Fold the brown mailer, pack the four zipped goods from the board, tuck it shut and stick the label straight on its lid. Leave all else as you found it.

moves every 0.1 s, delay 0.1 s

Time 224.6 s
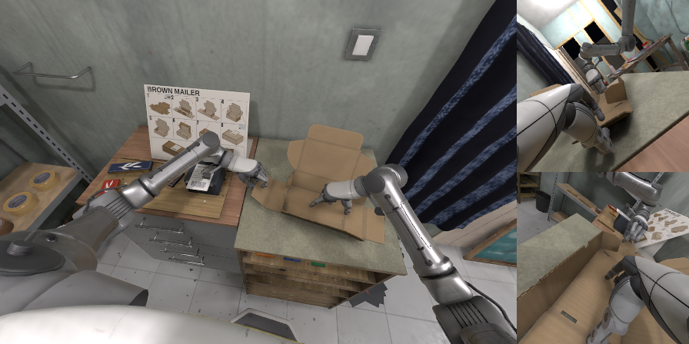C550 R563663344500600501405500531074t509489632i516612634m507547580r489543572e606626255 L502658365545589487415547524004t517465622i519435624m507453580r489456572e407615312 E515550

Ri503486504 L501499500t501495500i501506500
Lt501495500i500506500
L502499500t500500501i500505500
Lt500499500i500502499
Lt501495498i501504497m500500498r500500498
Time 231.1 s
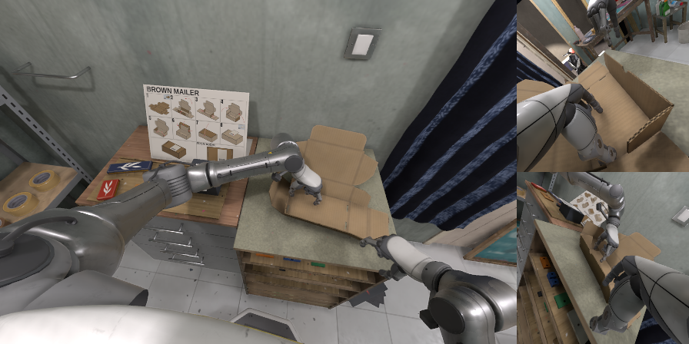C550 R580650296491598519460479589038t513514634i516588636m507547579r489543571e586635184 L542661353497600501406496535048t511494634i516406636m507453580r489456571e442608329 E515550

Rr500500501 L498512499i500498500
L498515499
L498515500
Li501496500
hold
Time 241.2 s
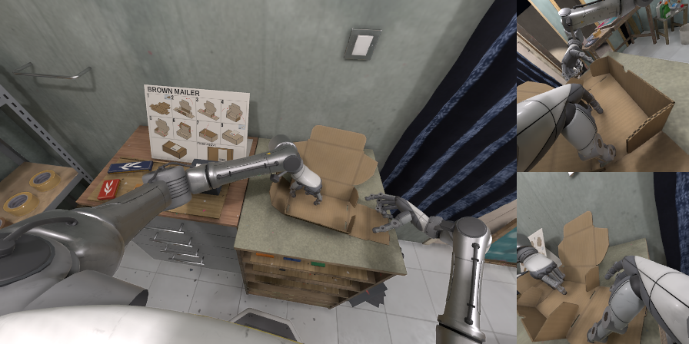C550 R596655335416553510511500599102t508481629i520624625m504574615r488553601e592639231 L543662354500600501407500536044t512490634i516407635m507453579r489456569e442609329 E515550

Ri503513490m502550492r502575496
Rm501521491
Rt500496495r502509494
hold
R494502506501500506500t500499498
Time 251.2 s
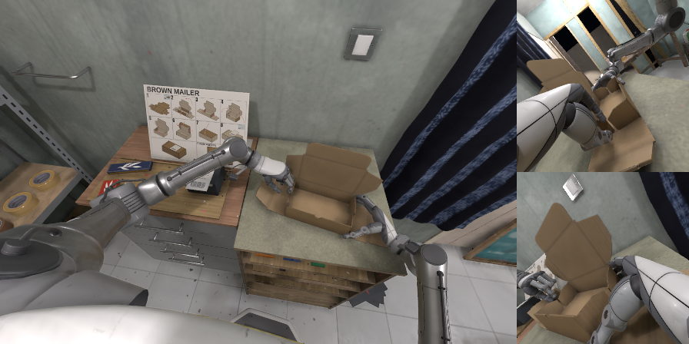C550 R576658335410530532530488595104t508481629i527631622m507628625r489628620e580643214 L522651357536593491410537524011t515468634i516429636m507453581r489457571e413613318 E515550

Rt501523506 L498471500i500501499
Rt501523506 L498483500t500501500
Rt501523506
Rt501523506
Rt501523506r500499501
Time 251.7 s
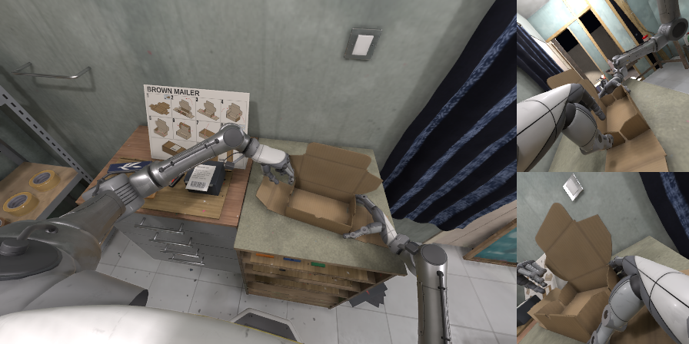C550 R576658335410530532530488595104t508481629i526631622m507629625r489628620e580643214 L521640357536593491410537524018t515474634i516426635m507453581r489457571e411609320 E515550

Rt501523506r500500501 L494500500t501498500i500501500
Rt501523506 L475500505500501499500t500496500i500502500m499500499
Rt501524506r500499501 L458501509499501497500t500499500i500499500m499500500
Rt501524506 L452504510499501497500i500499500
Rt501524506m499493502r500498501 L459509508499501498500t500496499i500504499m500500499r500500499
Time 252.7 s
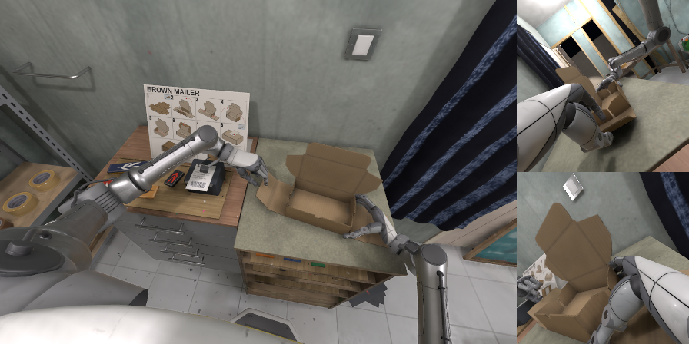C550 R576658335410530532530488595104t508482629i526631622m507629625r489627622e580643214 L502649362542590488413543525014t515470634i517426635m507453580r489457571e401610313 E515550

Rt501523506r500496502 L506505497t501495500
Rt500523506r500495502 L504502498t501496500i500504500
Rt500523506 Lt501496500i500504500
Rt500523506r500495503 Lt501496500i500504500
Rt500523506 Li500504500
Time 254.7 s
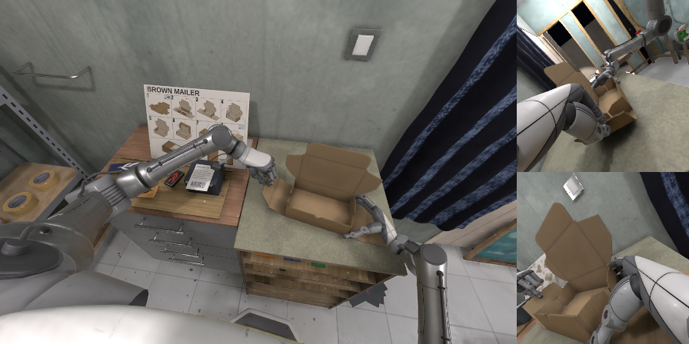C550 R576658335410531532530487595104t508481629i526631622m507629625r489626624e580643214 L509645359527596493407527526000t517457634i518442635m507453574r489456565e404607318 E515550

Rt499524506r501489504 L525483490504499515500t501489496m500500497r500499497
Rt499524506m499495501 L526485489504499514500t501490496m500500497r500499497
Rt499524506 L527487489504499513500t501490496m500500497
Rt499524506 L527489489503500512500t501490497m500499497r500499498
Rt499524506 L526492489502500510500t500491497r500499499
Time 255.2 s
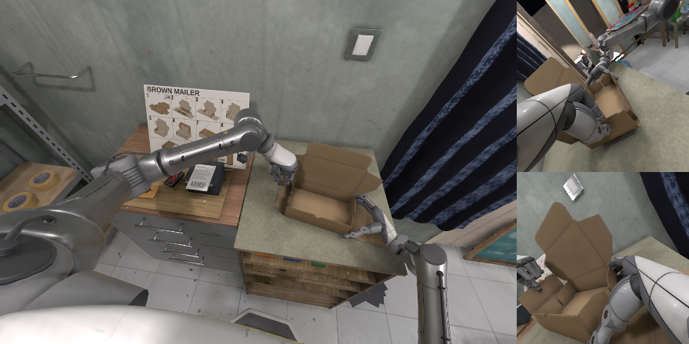C550 R576658335410530532530487595104t508481629i526631622m507629625r489626624e580643214 L523637354498600501403498525000t518456633i518442635m507452569r489455561e420599331 E515550

Rt499524506m498495501 L525496490502500508500t500491497
Rt499524506i497492504 L524498490502500507500t500491497r500499500
Rt499524506r500488505 L523500491502500507500t500491497
Rt499524506 L512500495501500503500t500496499i501505498
Rt499524506i498492504 L496501501500500497500t500501500i500501500r500501500
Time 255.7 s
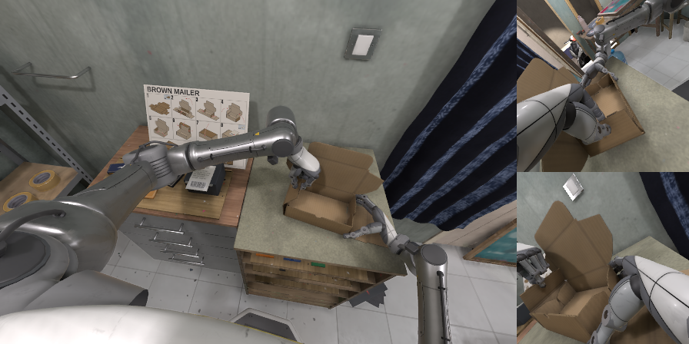C550 R576658335410530532530487595104t508481629i526631622m507629625r489626624e580643214 L533636350485599504404485525000t518456634i518441636m507451568r489453560e433597336 E515550

Rt499524506 L484502504499500494500i500499500
Rt499524506 L480501506499499493500t500501500
Rt499524506 L481501506498499493500t500501500
Rt499524506 L482502506498499494500t500502500i500499500
Rt499524506 L482502505498499494500t499506500i499494500m500500501r500500501
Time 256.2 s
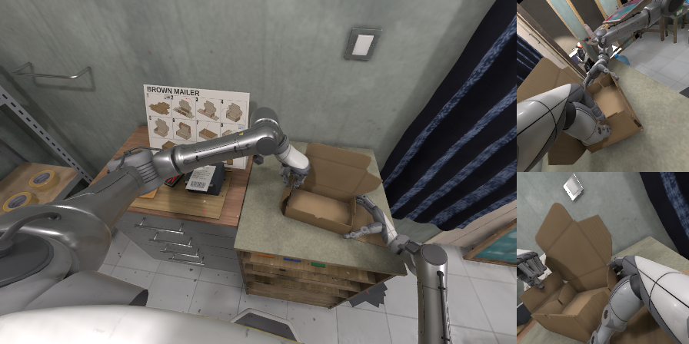C550 R576658335410531532529487595104t508481629i526631622m507629625r489626624e580643214 L526637352496600501403495524000t517458634i518440636m507451568r489454560e425599333 E515550

Rt499524506 L482502506499499494500t498511500i498491500m500501505r500501505
Rt499524506 L482502506499499494500t498515500i499489500m500501504r500501507
Rt499524506 L482501506499499494500t498513500i499488500m500501508r500501506
Rt499524506 L481499505498499493500t498510500i499489500m500500505r500501506
Rt499524506 L481496504498498491500m500499504
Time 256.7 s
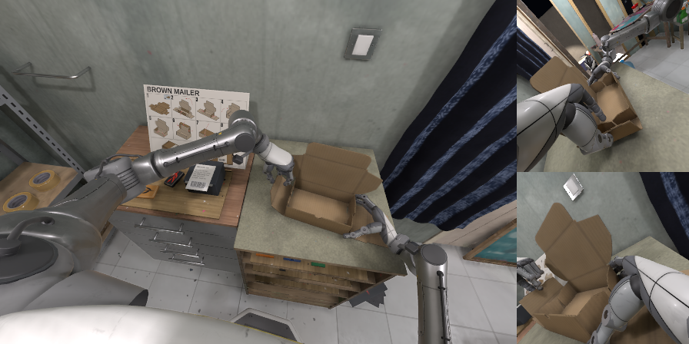C550 R576658335410531532530487595104t508481629i526631622m507629625r489626624e580643214 L517638356507600499403507522018t515474634i517426636m507453575r489456567e413601328 E515550

Rt499524506 L479493504498496488500i500496500m500500502r500501503
Rt499524506 L477490504497494486500m500500502
Rt498524506 L471495506497494485500r500500501
Rt498524506 L463504509497494484500m500500502
Rt498524506 L469508508498495488500
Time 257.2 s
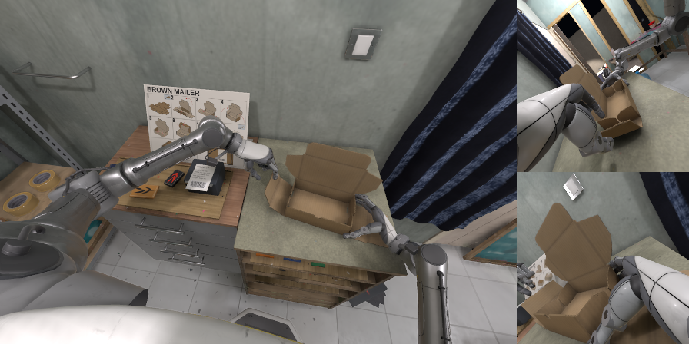C550 R576658335410531532530487595104t508481629i526631622m507629625r489626624e580643214 L503636360534594496407534512026t514478634i516420636m507453579r489457571e394604314 E515550

Rt498524506r501488505 L485505504499497494500
Rt498524506i498493504 L498502501500499499500m500500501
Rt498525506r501488504 L502500499
Rt498525506r501489504
Rt498520505i498494502m498497500r501491503 L501508498500500499500
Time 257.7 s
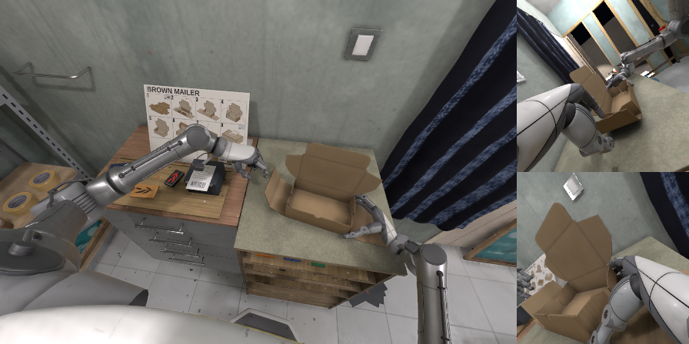C550 R576658335410531532530487595104t508481629i526632622m507629625r489626625e580643214 L499637361539592496408539509026t514478634i516420636m507453580r489456571e392605310 E515550

Rt498516504i498495502r500492503 L503521498500500498500
Rt498513504m499497501 L506530497500500497500
Rt498511503i498496503r500492503 L507532497500500496500
Rt498510503m499497501r500493503 L508526496499500495500
Rt498510503 L511515495499501493500
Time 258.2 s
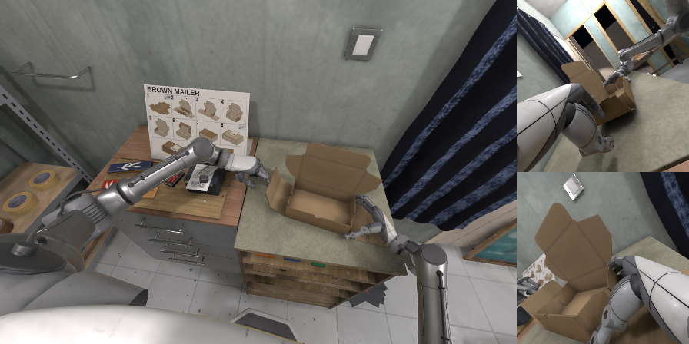C550 R576658335410531532530487595104t508480628i526632622m507629625r489626624e580643214 L502651360545589495411545509026t514478634i516420636m507453580r489456571e396613306 E515550

Rt498509503r500494502 L514503494500501491500
Rt498509503 L516493493499501490500
Rt498509503 L519490492499501489500
Rt498509503m499498501 L521492492499502489500
Rt498509503r500495502 L521495492499502490500
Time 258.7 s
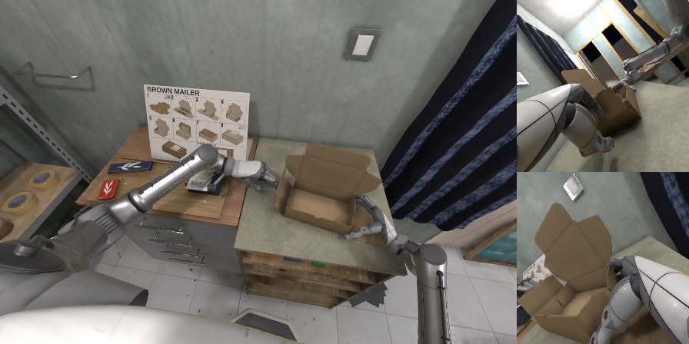C550 R576658335410530532530487595104t508480628i526632622m507629625r489626624e580643214 L512649356561579492422561510025t514478634i516421636m507453580r489456571e403620303 E515550

Rt498509503 L522498491499501492500
Rt498509503 L522501491499501495500
Rt498509503 L522502491500502499500
Rt498509503 L521502492501503506500
Rt498509503 L519500493502503513500i499499499
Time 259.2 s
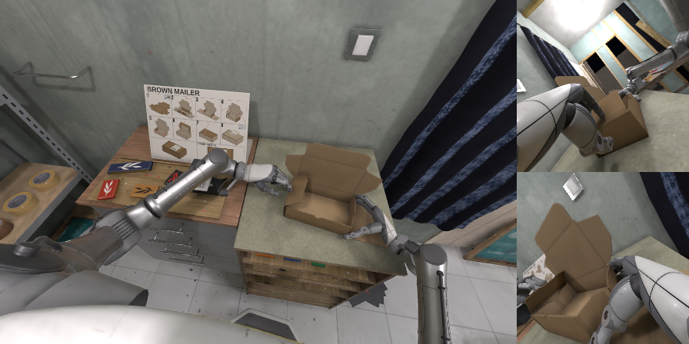C550 R576658335410530532530487595104t507479628i526632622m507629625r489626624e580643214 L522649352566575490426566512026t514478634i516420636m507453580r489456571e410624302 E515550

Rt499509503 L516499494503503517500
Rt499509503 L514499495504502519500
Rt499509503 L513500496504502519500
Rt499509503 L512502496504502518500i501500501
Rt499509503 L509505496504502517500
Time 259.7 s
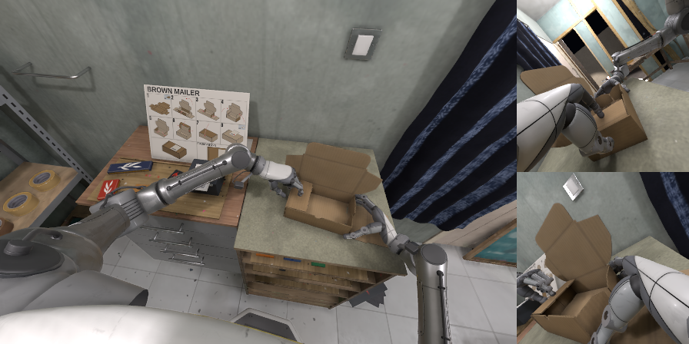C550 R576658335410530532530487595104t508479628i526632622m507629625r489626624e580643214 L529650350539592492410539519026t514478634i515420634m507453580r489456571e414616314 E515550

Rt499509503 L507507497504502516500i501498501
Rt499509503 L504508499503503513500t500496500
Rt499509503 L500509501502504510500t501495500
Rt499509503 L498508501502504508500
Rt499509503 L498505501502504507500t501496500
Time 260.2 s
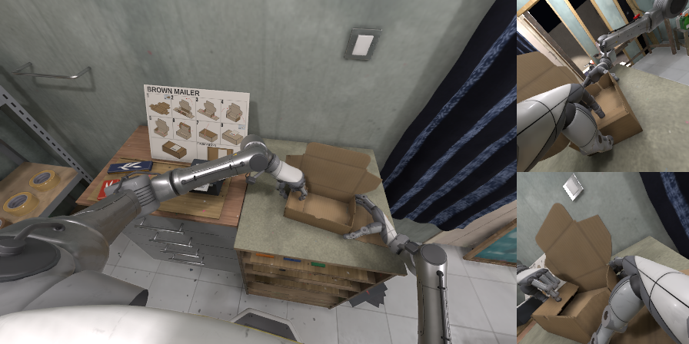C550 R576658335410530532530487595104t507479628i526632622m507629625r489626624e580643214 L530654350514599496405515526021t515474634i517421635m507453580r489456571e421610323 E515550

Rt499510503 L499503500502503507500t501496500
Rt499509503 L498502500502503507500
Rt499509503 L498502501503504507500t501497500
Rt499509503 L498502501502504507500t501497500
Rt499509503 L498501501502504507500
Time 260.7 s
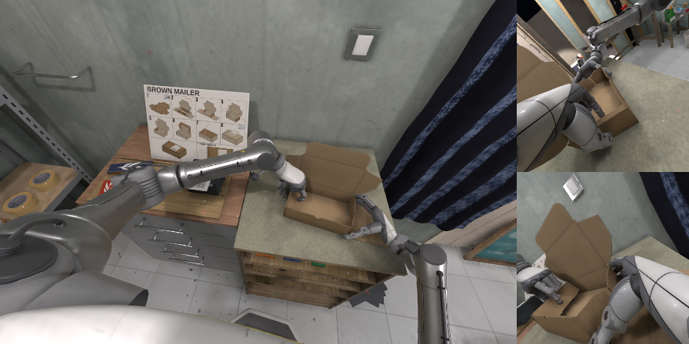C550 R576658335410530532530487595104t508479628i526632622m507629625r489626624e580643214 L529655351502600500405502532017t515469634i517419635m507453580r489456571e425607328 E515550

Rt499509503 L498501501502503506500t501497500
Rt499509503 L499501500501502505500
Rt499509503 Lt500498500
Rt499509503 Lt500498500
Rt499509503 Lt500498500
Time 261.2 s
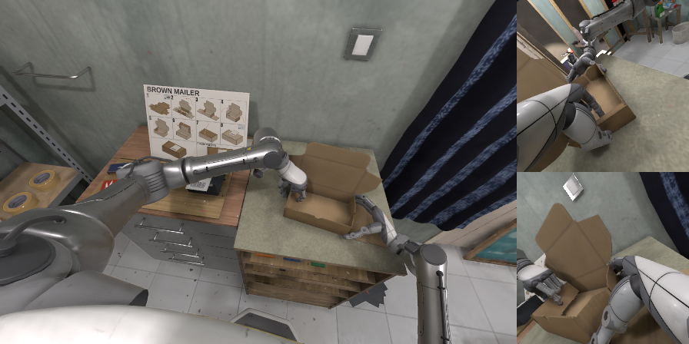C550 R576658335410530532530487595104t508479628i526632622m507629625r489626624e580643214 L528655352495600502407495535014t516466634i517419635m507453580r489456571e428605330 E515550

Rt499509503 Lt500498500
Rt499509503 Lt500498500
Rt499509503 L499501500500501499500t500498500
Rt499509503 L499501500500501498500t500498500
Rt499509503 L499501499499500498500t500498500
Rt499509503 L499501499t500498500
Rt499509503 L499501499499500498500t500498500
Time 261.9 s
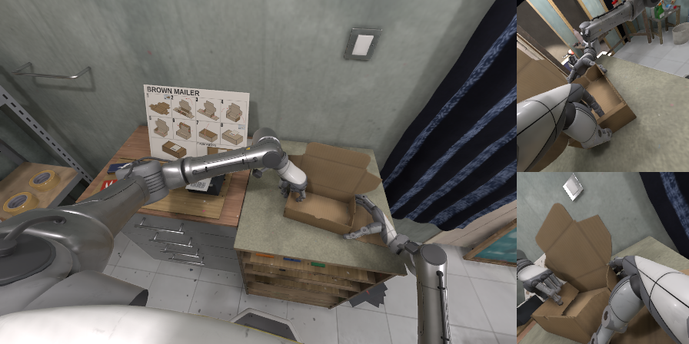C550 R576658335410530532530487595104t508479628i526632622m507629625r489626624e580643214 L528655352497600502407496536011t516462634i517419635m507453580r489456571e427605329 E515550

Rt499509503 L498501499499500497500t500498500
Rt499509503 L498501500498500495500t500498500
Rt499509503 L498500500497500493500t500498500
Rt499509503 L498500500497500492500t501498500
Rt499509503 L498500500497500492500t500495498i500508499m500500499r500500499
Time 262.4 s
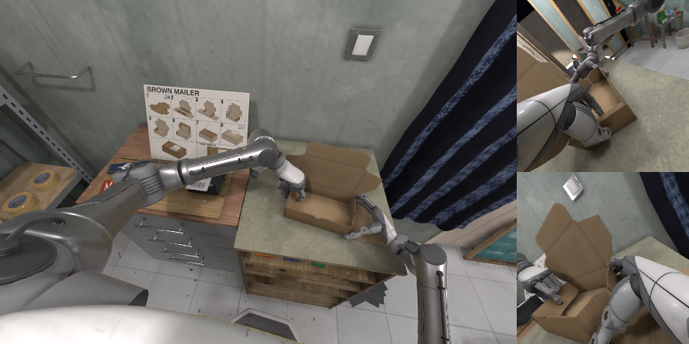C550 R576658335410530532530487595104t508479628i526632622m507629625r489626624e580643214 L528655352504600499407504535009t517460634i517418635m507453580r489456571e425606328 E515550

Rt499509503 L498499500497500492500t500495498m500500498r500500498
Rt499509503 L498499500497500491500t501493498i501510499m500500497r500500497
Rt499509503 L498499500497500491500t500492497i501510498m500500497
Rt499509503 L498498500497500492500t500490497i501510498m500500497r500500498
Rt499509503 L499498500497500492500t501489496i501511498r500499498
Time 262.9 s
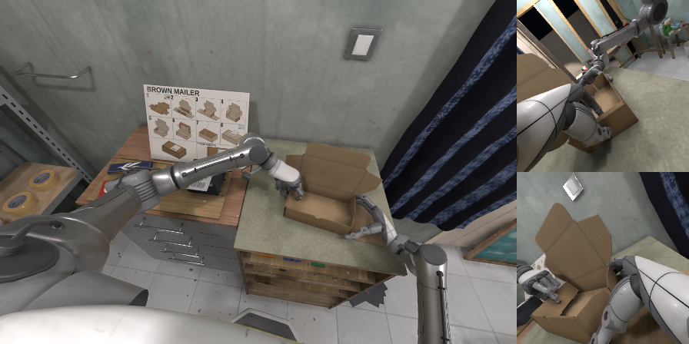C550 R576658335410530532530487595104t508479628i526632622m507629625r489626624e580643214 L528655352520598493409521535007t517460634i516421635m507453577r489456568e420610323 E515550

Rt500509503 L499499499497500492500t501488496i501511498m500500498
Rt500509503 L499499500497500492500t501487496i501512498
Rt500509503 L499499500497500492500t501486495i501512497r500500499
Rt500509504i499496502 L500498500497500491500t501486495i502513497m500500499
Rt500509504 L500498499498500493500t501486495i502513497r500500499
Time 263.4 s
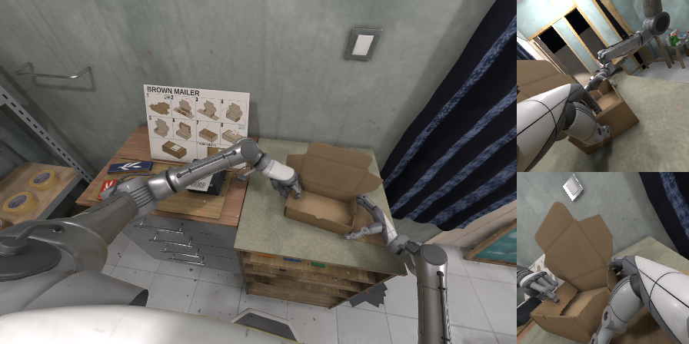C550 R576658335410530532530487595104t508479628i526632622m507629625r489626624e580643214 L527654352533594488413535533002t517457633i517424635m507453574r489455566e418613320 E515550

Rt500510504 L501498499499500496500t500486495i501513497m500500499r500500499
Rt500510504 L501499498499500498500t500487495i501512497m500500499
Rt500510504 L502499498t500487495i501510497r500500499
Rt500510504 Lt500485494i501512496m500500499
Rt500506502i499498501m499499500r500497501 L502499498501500501500t500484494i501513496m500500499r500499498
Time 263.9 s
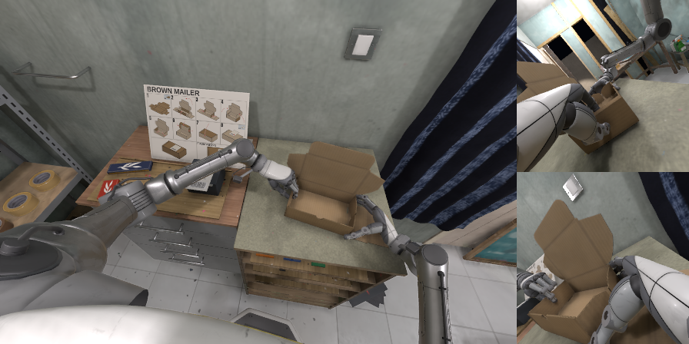C550 R576658335410530532530488595104t507479628i526632622m507629625r489626624e580643214 L527654352538591486415540533000t518452632i517431634m507453573r489456565e418614319 E515550

Rt500501500i500499500m500499500r500499500 L503502498502500506500t500483493i502514495m500500498r500499498
Rt500499500i500501500m500501500r500501500 L504504497503500509500t500485494i502513496m500500497r500499497e505491511
Ri500501499m500501499r500501499 L504504497504500511500t500488495i502510497
Rt500499500i500501499m500502499r500501499 L504504498504500511500t499490496i501507498m500499497r500499498
Rt500499499i500501498m500502498r500501499 L503504498504500511500t499491497i501506499
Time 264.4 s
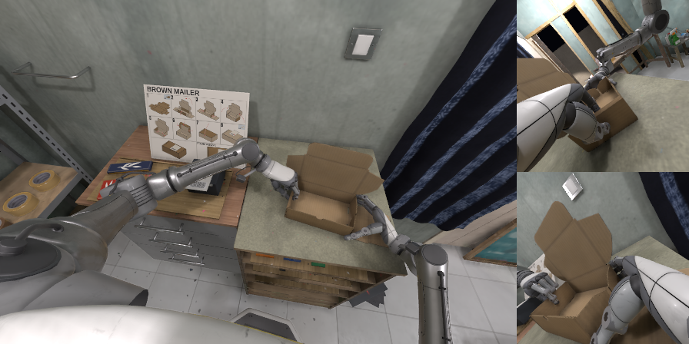C550 R576659335410530532530488595104t507476627i526634621m507630624r490627623e580643214 L527656352525596491410527534000t518452632i518432634m507453570r489454562e420610323 E515550

Rt500497495i500504496m500504496r500504497 L503506497505500511500t499492498i500505499r500499499
R500500500t499490489i499508493m500508493r500508493 L503509497505500511500t498493498i500504499
Rt499487489i498510490m500510491r500512488 L502510497503500510500t498494498
Rt498482486i499507493m499509492r500509491 L501510498502500507500t500494498
Rt499486486i499501498r499508492 Lt500494498
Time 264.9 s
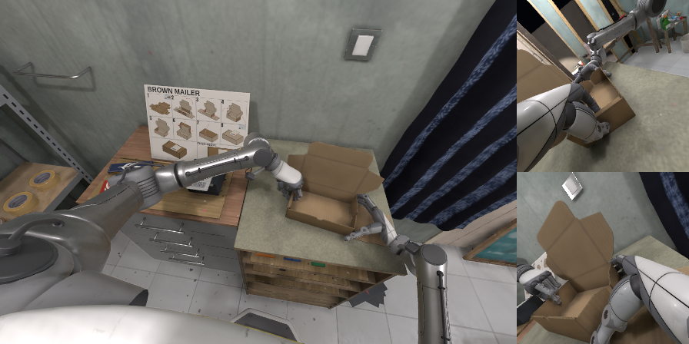C550 R576659335410530532529488595104t506469622i525643611m507639616r489637614e580643215 L528656353508600498407509535000t518451632i517430634m507452567r489453561e424607328 E515550

Rt500494494 Lt500494498
Rt500497498i500498502 L500510498499500501500t500494498
Lt500494498
Rt500498499 Lt500495498
Lt500495498
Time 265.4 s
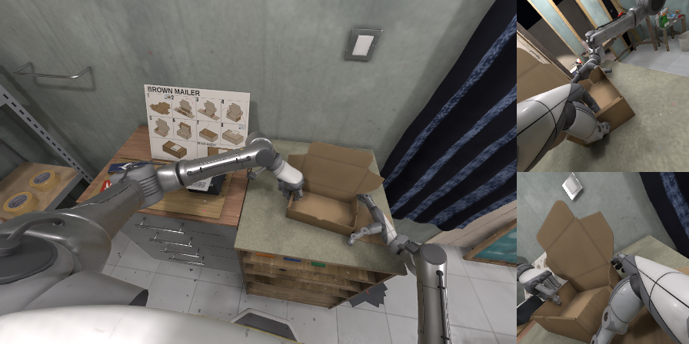C550 R576659335410530532530488595104t506461615i525643612m506643612r489643608e580643215 L528656353508600498407508536000t518451632i517430634m507452567r489453561e424607328 E515550

Lt500495498
R501499499 Lt500494498
Lt500494498
Lt500494498
Lt500494498
Lt500494498
R501500500 Lt500495498i501504499
R509499497498498500500 L500507498t500498500i500502500
R520497492496495501500 L500504498t500501500i500499500m500500501
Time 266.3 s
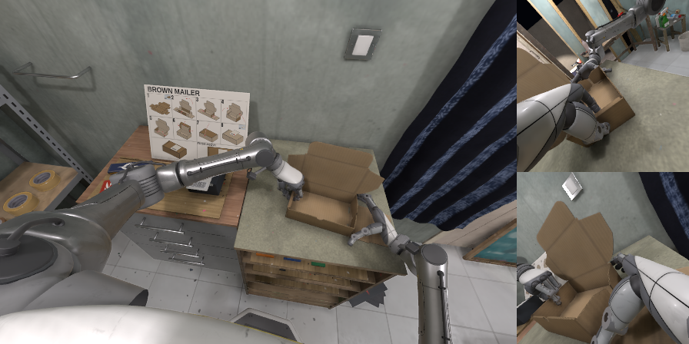C550 R577659335410530531529489595104t506461615i525643612m506643612r489643608e581643215 L529656353508600498407508536000t518452632i517431634m507452567r489453561e424607328 E515550

R525495491495494499500 L500503498m500500499
R525494492496493496500 L500502498t500501500i500499500m500500499
R522493494497492491500 Lt500501500i500499500m500500501
R519492496498492486500 Lt500502500i500498500m500500501
R517491498498492483500 Lt499509501i500494501m500500502r500501502
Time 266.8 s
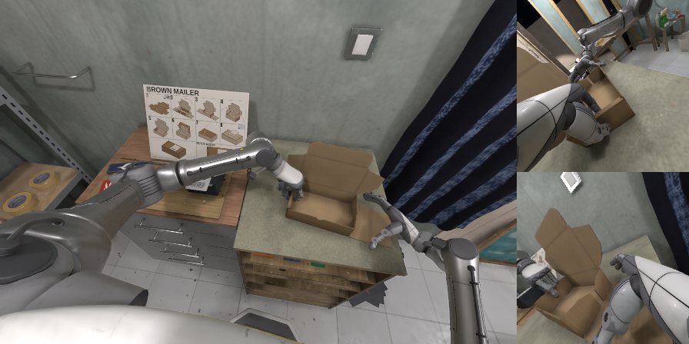C550 R589657330410540518517494598104t506461615i525643612m506643612r489643608e594639215 L528656352507600497407507535000t518454632i517429634m507451567r489453561e423606327 E515550

R517492499498491483500 L499501498t497517501i499493501m500501506r500502505
R518493499499491483500 L500494498t497517502i499494501m499501512r500501506
R517494499500492483500 L501484497501499501500m499501510r500501506
R512494498502491483500 L502476497501499502500i500499501m499500509r500501505
R508495498505490484500 L502473495501499502500i500501500m500500503r500502504
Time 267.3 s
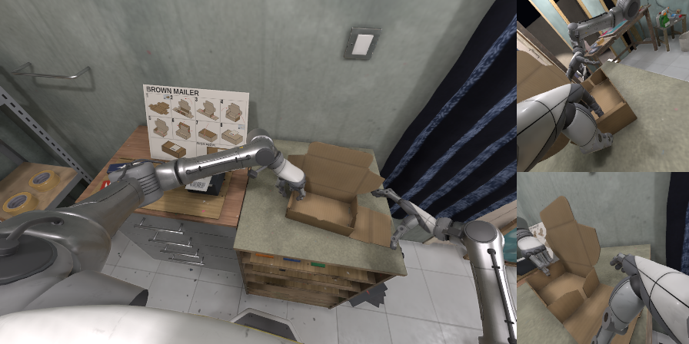C550 R599654329425567504499493600104t506461615i525643612m506643612r488643608e608632218 L528652351506600498406506535019t515472634i516421635m506453578r489455567e423605328 E515550

R505497498507490486500 L504474495500497502500t500501500i500502500r500501503
R504497499508490486500 L506478495500495502500t500504500i499500500
R505497499508489486500 L508486494500490502500t499507500i500496500
R505497499508489486500 L510494493500484501500t498510500i500492500
R504497498508490486500 L511499493500481501500t498511500i500490500
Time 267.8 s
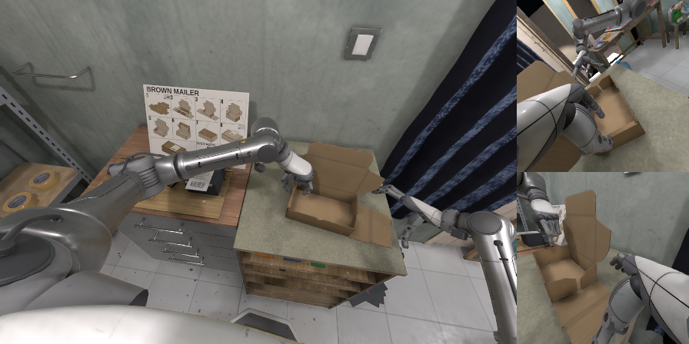C550 R603654328448585501474483595104t506461615i525643612m506643612r489643608e616627220 L532642348502600499402502520027t514479634i516418635m507453580r489456571e425603330 E515550

R504497497508490486500 L512500493500481501500t498510500i500490500
R504498497507489486500e505496503 L513500493500481501500t499507500i500494500
R505499498507489486500 L512500494501481501500i500498500
R505498498508490486500 L512501493501482501500
R504498498508490486500 L512501493500482502500
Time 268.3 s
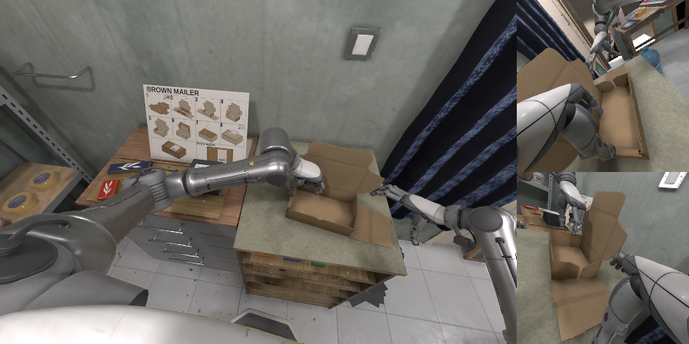C550 R607654328469595505454480586104t506461615i525643612m506643612r489643608e618625220 L539642346500600499401500488042t512489634i516409635m507453580r489456571e430610326 E515550

R504498497507490486500 L512501493500481502500
R504498497507490486500 L510503494501481501500
R503499498505493491500 L508509497501486501500
R500499499502497496500 L507516500500492501500
L505522503
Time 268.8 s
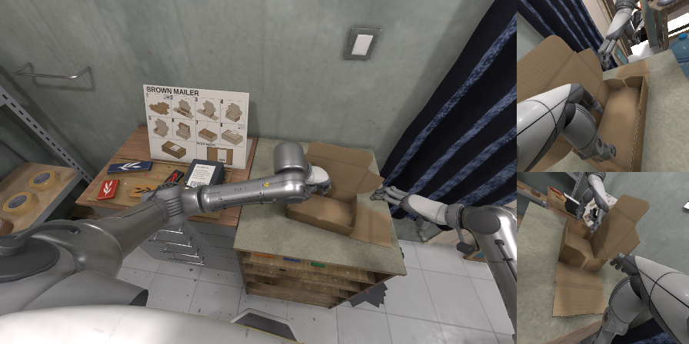C550 R610653327488598513437483575104t506461615i525643612m506643612r489643608e622622219 L545646344497600499409497458042t512489634i516409635m507453580r489456571e440619319 E515550

L502525505
L501526506501500499500
L501526506
R499499499 L500521503
L499514501
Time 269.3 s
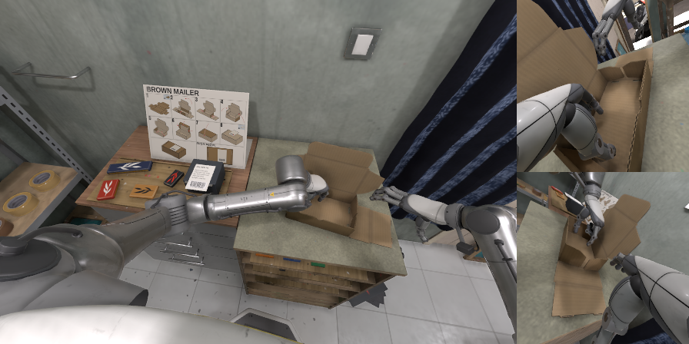C550 R610653327489598513437483575104t506461615i525643612m506643612r489643608e622622219 L547659347497600499410497457042t512489634i516409635m507453580r489456571e441622315 E515550

L499510501
L499509501
L498510500
L498513500
L498514500i500497501
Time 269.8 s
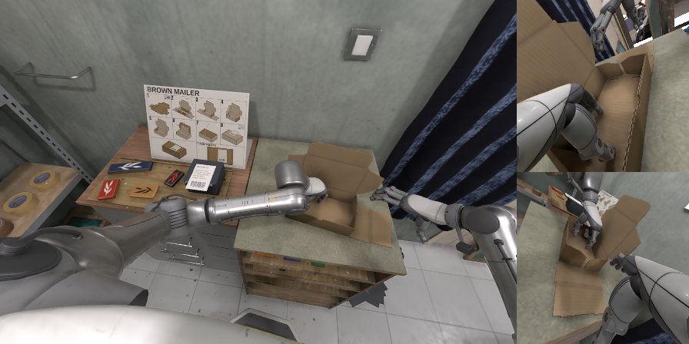C550 R610653328489598513437483575104t506461615i525643612m506643612r489643608e622622220 L548662348500600500409500458041t512490634i516411635m507453580r489456571e441623315 E515550

hold
Li500495501
hold
Lt501497500i501493501
hold
Li501492501
R499499501 Li501491500
